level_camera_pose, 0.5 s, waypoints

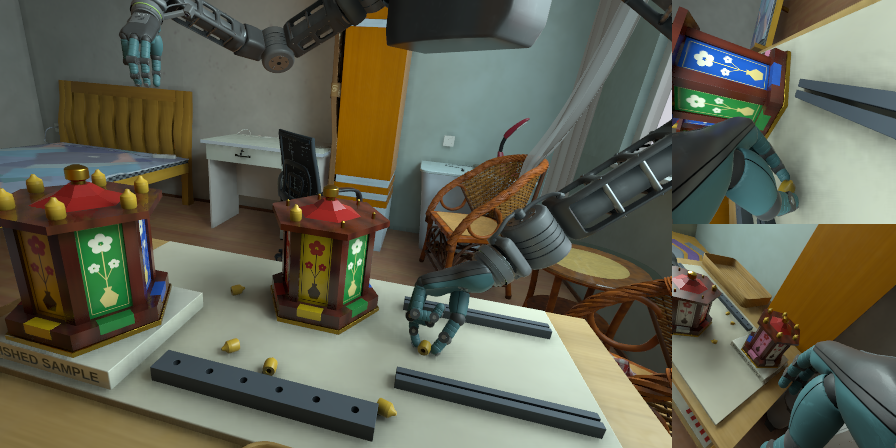R -412 -3 835, 0 100 0, 11 0 -99, 63, tips 15 8 124, 23 86 125, 6 86 126, -10 40 66. L 166 337 440, -27 82 -51, 88 0 -48, 5, tips 15 -33 125, 15 -63 125, 6 -43 74, -10 -40 66. Base. Camera 1143, 3 34 94, 100 -8 0
R397499459500600500511500401063t500500500i500500500m500500500r500500500 L541584360473582449588500452005t500500500i500500500m500500500r500500500 B500500500

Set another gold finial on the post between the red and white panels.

L543576362473582449588500452000t502486495i502513496m500500495r500500495
